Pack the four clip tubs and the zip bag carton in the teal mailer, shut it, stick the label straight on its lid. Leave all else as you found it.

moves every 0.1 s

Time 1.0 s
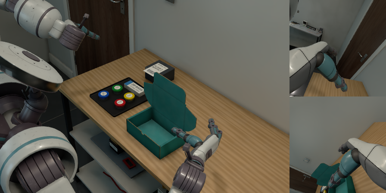C536 R544724509468510594595504531119t521486652i530630654m506630655e479811410 L430698646543555571582510443119t521513652i530370654m506370654e330642628

hold
B496498502
B487492506
B475484511
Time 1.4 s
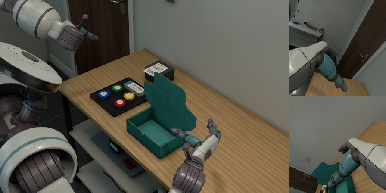C536 R543724508467510594595504532119t521486652i530630654m506630655e479811409 L427699644542556572582510444119t521513652i530370654m506370654e328642625

B464476516
B454470520
B449467523
B447466524
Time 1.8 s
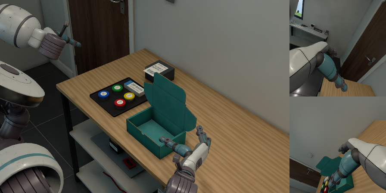C536 R531724496462510592592504538119t521486652i530630654m506630655e474811396 L407697625538555574585510449119t521513652i530370654m506370654e311642604

B450467523
B455471520
B464477516
B475484512
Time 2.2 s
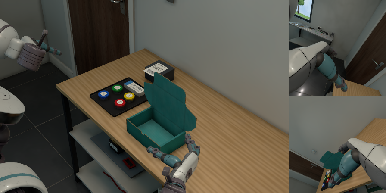C536 R521723485457510590590504543119t521486652i530630654m506630655e469811381 L390697606534555576588510454119t521513652i530370654m506370654e295642579

B488492506
hold
hold
hold
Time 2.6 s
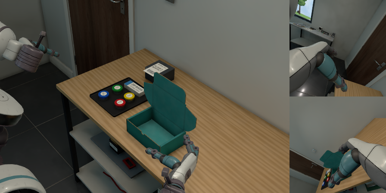C536 R521724486456510589590504543119t521486652i530630654m506630655e469811379 L389698606533555576588510454119t521513652i530370654m506370654e292642575

hold
hold
hold
hold
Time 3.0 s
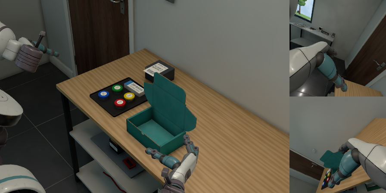C536 R521724485456510589590504543119t521486652i530630654m506630655e469811379 L389698606533555576588510454119t521513652i530370654m506370654e292642575

hold
R500496500e502492487 L500497500e500493496
R499489499e505477470 L499489499e500480490
R499481499e506463460 L499480498e500467485
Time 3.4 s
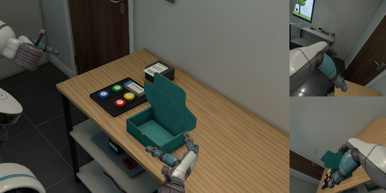C536 R520722485456510589590504543119t521486652i530630654m506630655e470806374 L389696606533555576588510454119t521513652i530370654m506370654e292639573

R499475499e507456461 L499475498e500462484
R500471499e509454465 L499471499500500500500e500462483
R500474500500500500500e507459473 L500474500e499466486
R500478500e504465480 L500478500e501470490
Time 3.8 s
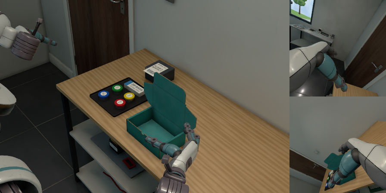C536 R520709485456510589590504544119t521486652i530630654m506630655e474788359 L389683605534555576588510454119t521513652i530370654m506370654e292623566

R500481501e501469484 L500481501500500500500e502473492
R500479501e502467484 L500479501e502472492
R500479500e502466484 L500479500e502471492
R500481500e502464482 L501480500e503470492
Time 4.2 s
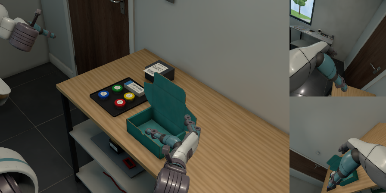C536 R520701485456510589590504543119t521486652i530630654m506630655e475774353 L389675606534555577588510454119t521513652i530370654m506370654e293612563

R501485500e499466482 L501485500e505471493
Re499472482 L501492500e506479495
Le504490497
L500501501
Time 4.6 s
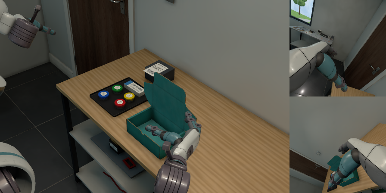C536 R521698485457510589590504543119t521486652i530630654m506630655e475763346 L389672606534555577588510454119t521513652i530370654m506370654e295603561

hold
hold
hold
L500499499499500500500
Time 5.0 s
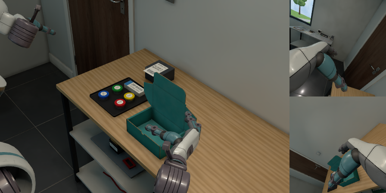C536 R520698485457510590590504543119t521486652i530630654m506630655e475764346 L389672606534555576588510454119t521513652i530370654m506370654e295603561

L500501500498500500500
L500505501497499498500
L499509501495499497500e496503502
L499513501492499495500e494504501
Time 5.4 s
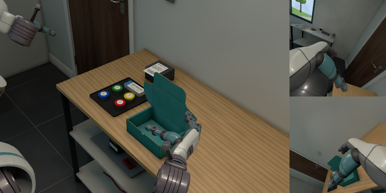C536 R521698485457510590590504543119t521486652i530630654m506630655e475764346 L389674606534558574589506455119t521513652i530370654m506370654e294604562

R500500500 L499515500490498494500e491507503
L500518499488498492500e490511505
L501522499486497491500e488513507
L502524498484497489500e487514506
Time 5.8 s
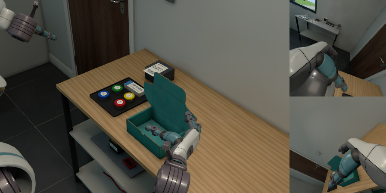C536 R521698485457510590590504543119t521486652i530630654m506630655e475764346 L389683605539566564590486459119t521514652i530370654m506370654e290608564

L504526495481496487500e485516507
L506526492479496485500e483518507
L509525489478495483500e482521509
L512524487477494481500e482524510
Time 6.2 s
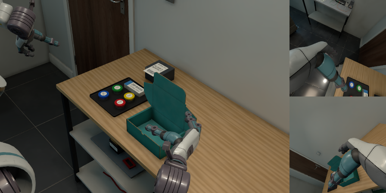C536 R521698485457510590590504543119t521486652i530630654m506630655e475764346 L393695600552572546586455474119t521514652i530370654m506370654e284615567

L516521485475493480500e482526510
L520518483473493478500e481528510
L524512481471492476500e481531510
L527505481470490474500e481534511
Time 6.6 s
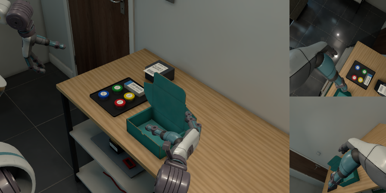C536 R521698485457510590590504543119t521486652i530630654m506630655e475763346 L403701592570566527567426508119t521514652i530370654m506370654e276626571

L530497483469488473500e482538512
L533489486468487472500e483539512
L534481490467486471500e484541511
L533473497466485471500e485542511
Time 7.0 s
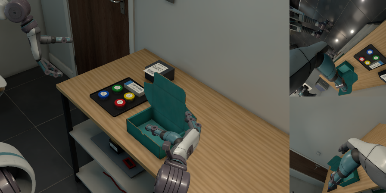C536 R521698485457510590590504543119t521486652i530630654m506630655e475764346 L418694586588544518528421554119t521514652i530370654m506370654e270640575

L530466505465483471500e486545511
L527461514464482471500e487548511
L523459524462481471500e489551511
L518458534461480472500e491551510
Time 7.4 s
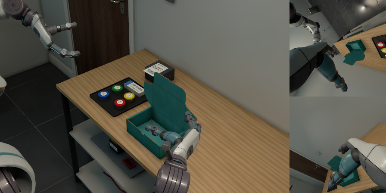C536 R521698485457510590590504543119t521486652i530630654m506630655e475764346 L429677594594519528482459589119t521514652i530370654m506370654e266657579

L513460544461479473500e495552510
L507466552460478475500e497553509
L501474560459478476500e499554508
L496483565458479478500e501554507
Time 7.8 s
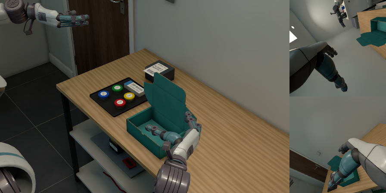C536 R521698485457510590590504543119t521486652i530630654m506630655e475764346 L431663617587511549450524583119t521514652i530370654m506370654e264675582

L493494569457480480500e504553507
L491506569457481482500e507551506
L490519567457482484500
L490530563457483487500
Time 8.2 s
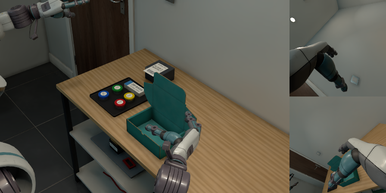C536 R521698485457510590590504543119t521486652i530630654m506630655e475764346 L426668645577527558446576536119t521514652i530370654m506370654e266694585

L491540557457484489500e513548503
L493548549458486490500e516546503
L497557539459488492500e515545501
L500559531460490494500e517542501
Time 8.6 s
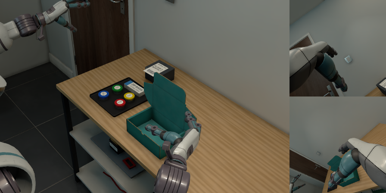C536 R520698485457510590590504543119t521486652i530630654m506630655e475764346 L424687662572548550454587483119t521514652i530370654m506370654e272711586

L503560521461492496500e518540500
L506560512463494497500e519536500
L508558504465495497500e518533499
L510555498467497498500e518530499
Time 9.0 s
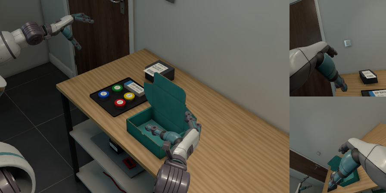C536 R521698485457510590590504543119t521486652i530630654m506630655e475764346 L427715667572566520462562432119t521514652i530370654m506370654e279725586

L512551492469499499500e518526499
L513546488472500500500e517523499
L513540485474500500500e515520499
L512536484477501500500e514518499
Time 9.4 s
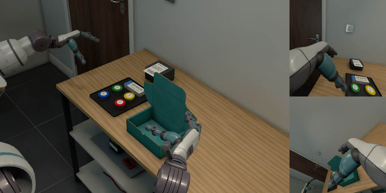C536 R521698485457510590590504543119t521486652i530630654m506630655e475764346 L432734660573568492462530413119t521514652i530370654m506370654e286735586

L511529483480502500500e513515499
L510524483482502501500e512512499
L509520484485502501500
L508515487488502500500
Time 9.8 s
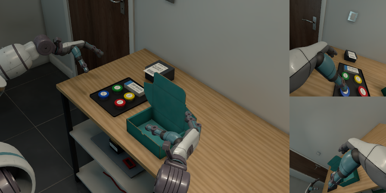C536 R521698485457510590590504543119t521486652i530630654m506630655e475764346 L436742654572565475460510409119t521514652i530370654m506370654e291740585

L506512489490502500500
L504508492493501500500
L503505495496501501500
hold
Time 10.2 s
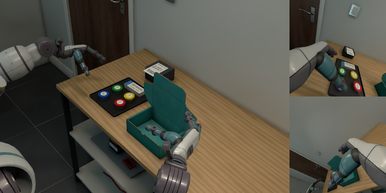C536 R521698485457510590590504543119t521486652i530630654m506630655e475764346 L438746649571562466457500410119t521514652i530370654m506370654e293742585

hold
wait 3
R500500500500500501500
R499498501501499502500e502497498
R498496502502499504500e502496498
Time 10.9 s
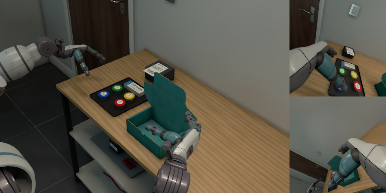C536 R520698485456509589590505544119t521486652i530630654m506630655e475763346 L438746649571562467457500410119t521514652i530370654m506370654e293742585

R497493503504498507500e503497500
R496491504505497510500e503498501
R496489505507496514500e504498502
R496486506508496516500e504497502 L500500500
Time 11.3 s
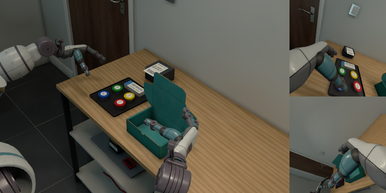C536 R519694486453499588587512547119t521486652i530630654m506630655e477762346 L438746649571562467457500410119t521514652i530370654m506370654e293742585

R496484506508495519500e505497503
R497481506509494522500e506496503
R498481506510493525500e506496503
R500480505511493528500e507495502
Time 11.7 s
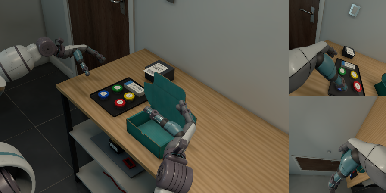C536 R517685489450470581575533558119t521486652i530630654m506630655e479760347 L438746649571562467457500410119t521514652i530370654m506370654e293742585

R502479505511492531500e507495503
R505479505511491534500e508494503
R508480505511490537500e508493503
R512482504511489539500e509493503
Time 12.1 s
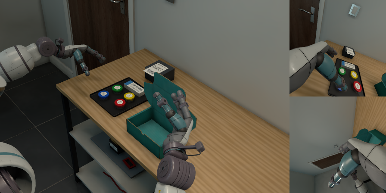C536 R520674491464436568545552572119t521486652i530630654m506630655e482758349 L438746649571562467457500410119t521514652i530370654m506370654e293742585

R516483504510488541500e509492503
R519486505510488543500e510491503
R522491506510487545500e509491503
R525496507509487547500
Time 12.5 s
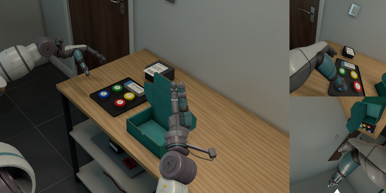C536 R529668492501415553497553585119t521486652i530630654m506630655e486755350 L438746649571562467457500410119t521514652i530370654m506370654e293742585

R528500508509486549500
R529505509509486550500
R529511511509486551500
R529515511509486551500
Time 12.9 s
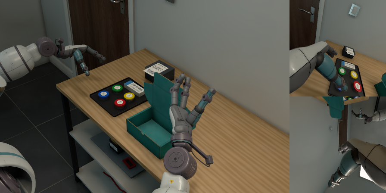C536 R543670496550427548450521584119t521486652i530630654m506630655e490751352 L438746649571562467457500410119t521514652i530370654m506370654e293742585

R527521512509486552500
R525526513509486553500
R523529514509488553500
R520532514508489552500
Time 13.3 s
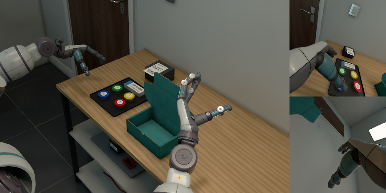C536 R555682502580472554440465572119t521486652i530630654m506630655e494747353 L438746649571562467457500410119t521514652i530370654m506370654e293742585

R517534513509490552500e509485499
R514536511509492552500e508486499
R510536511509494551500e507488499
R507536510508495549500e507488500
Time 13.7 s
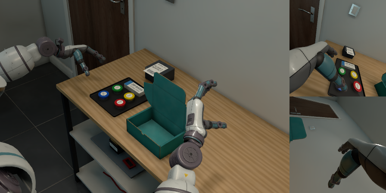C536 R561699507573525563476423559119t521486652i530630654m506630655e497742354 L438746649571562467457500410119t521514652i530370654m506370654e293742585

R505536508508497548500e506488500
R503535507508499547500e506488500
R500533505507501545500e506489500
R499532504506502542500e505490500
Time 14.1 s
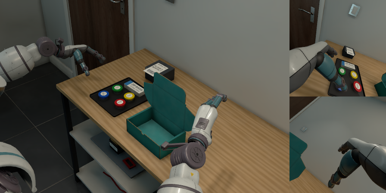C536 R561713511547555569524417550119t521486652i530630654m506630655e500737354 L438746649571562467457500410119t521514652i530370654m506370654e293742585

R498530503505503540500e505490500
R498527501505504537500e505489500
R497526500504505535500e504491499
R496523499503506532500e504492500
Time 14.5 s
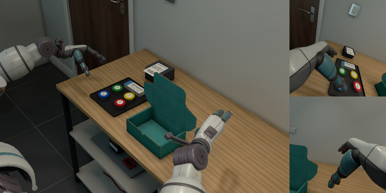C536 R558728512511568573572444541119t521486652i530630654m506630654e501734354 L438746649571562467457500410119t521514652i530370654m506370654e293742585

R496522499502506529500e503493500
R496519498502506526500e503493500
R496516498501506523500e502494500
R496516498500505520500e502495500
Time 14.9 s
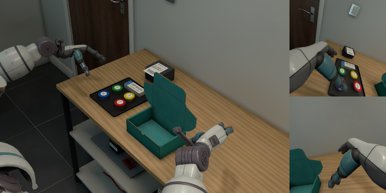C536 R556736511491566575592476532119t521486652i530630654m506630655e502731353 L438746649571562466457500410119t521514652i530370654m506370654e293742585

R497512498500504517500e502495500
R497510498500504514500e502496500
R498507498500504511500e501498500
R498505499500502507500e501498500
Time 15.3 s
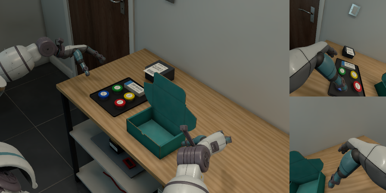C536 R554740510481562576596496526119t521486652i530630654m506630655e503730353 L438746649571562467457500410119t521514652i530370654m506370654e293742585

R499503499500501504500
hold
hold
hold
Li499500500m500506500
